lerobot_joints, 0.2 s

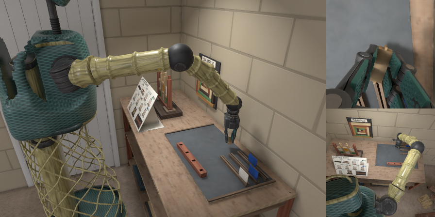R joints 106 29 26 70 -47 -47 -45, 888 -391 893, 1 1 -100, 87 -50 0, 21. Torso joints 790. Base. Camera 125 -1334 1670, 31 84 -44, 94 -35 -2
{"j1.pos": 105.9, "j2.pos": 29.3, "j3.pos": 25.8, "j4.pos": 70.1, "j5.pos": -46.9, "j6.pos": -46.8, "j7.pos": -45.4, "grip.pos": 19, "t1.pos": 789.7, "forward.pos": 0.0, "left.pos": 0.0, "turn_left.pos": 0.0}

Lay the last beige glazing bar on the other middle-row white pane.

{"j1.pos": 109.2, "j2.pos": 27.9, "j3.pos": 25.8, "j4.pos": 74.5, "j5.pos": -48.0, "j6.pos": -47.5, "j7.pos": -41.6, "grip.pos": 0, "t1.pos": 789.5, "forward.pos": 0.0, "left.pos": 0.0, "turn_left.pos": 0.0}
